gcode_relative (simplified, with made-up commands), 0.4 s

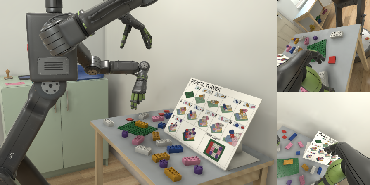R 358 55 427, 0 0 -100, 100 0 0, 96, tips 15 -12 123, 21 106 124, 4 106 125, -13 107 122, -28 104 102. L 433 312 71, 0 0 -100, 46 89 0, 78, tips 15 0 124, 24 -93 125, 6 -94 125, -10 -40 66, -21 -39 59. Base. Camera 68 -1175 549, 24 94 -26, 97 -24 3

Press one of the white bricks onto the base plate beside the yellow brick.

T2 G91 G1 X31.5 Y-21.5 Z-13.5 A-0.1 B-0.2 C-15.1 S78.3
